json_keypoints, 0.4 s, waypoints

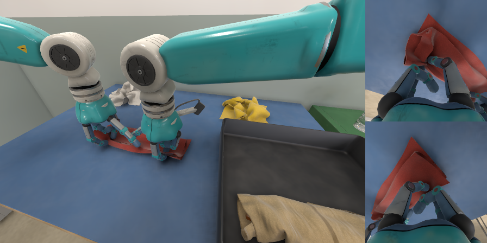R 389 106 15, 9 0 -100, -98 18 -8, 0, tips 0 -1 118, -18 0 79, 0 12 124, -101 0 103. L 402 275 16, 2 0 -100, 98 -18 2, 13, tips 0 13 124, -17 0 79, 0 -13 122, -98 0 106. Base. Head 11 35. Camera 162 17 277, 80 16 -58, 20 -98 0
{"right": {"points": [378.3, 106.2, 134.2, 398.4, 104.4, 15.5, 378.8, 108.1, 13.8], "thumb": [0.0, -0.6, 117.6], "index": [-17.7, 0.0, 79.5], "middle": [0.0, 11.7, 124.5], "ring": [-101.5, 0.0, 103.2]}, "left": {"points": [400.6, 274.9, 135.8, 418.8, 271.8, 16.0, 386.1, 277.9, 15.5], "thumb": [0.0, 13.4, 124.2], "index": [-17.0, 0.0, 79.2], "middle": [0.0, -13.3, 122.4], "ring": [-98.2, 0.0, 106.2]}, "base": [0.0, 0.0, 0.000], "head": [0.200, 0.618]}

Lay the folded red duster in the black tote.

{"right": {"points": [378.4, 106.2, 133.6, 398.5, 104.4, 14.9, 379.0, 108.1, 13.2], "thumb": [0.0, 0.7, 117.0], "index": [-17.8, 0.0, 79.2], "middle": [0.0, 8.9, 124.0], "ring": [-101.4, 0.0, 102.9]}, "left": {"points": [400.8, 275.0, 135.5, 412.4, 273.1, 15.7, 392.7, 276.8, 15.4], "thumb": [0.0, 6.1, 121.3], "index": [-16.9, 0.0, 79.2], "middle": [0.0, -3.1, 118.7], "ring": [-98.1, 0.0, 106.7]}, "head": [0.199, 0.619]}
